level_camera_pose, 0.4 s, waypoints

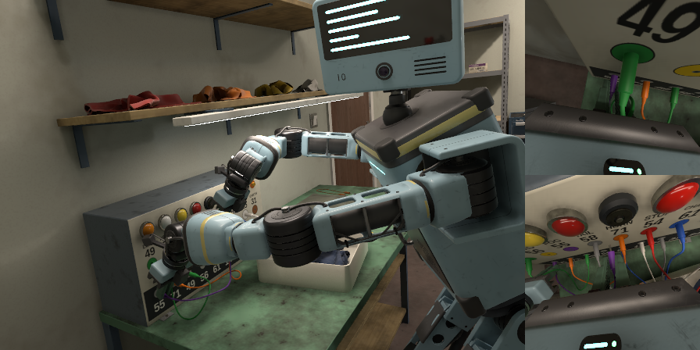R -166 351 1070, -48 82 31, 55 1 83, 11. L -314 476 907, -45 84 31, 56 0 83, 11. Base. Camera 560, -2 20 98, 99 10 0
R458588518452582531555501583011 L422619477455584531556500583011 B500500500

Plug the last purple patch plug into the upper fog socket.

R458588518452582531555501583000 L421619477455584531556500583000 B501500499
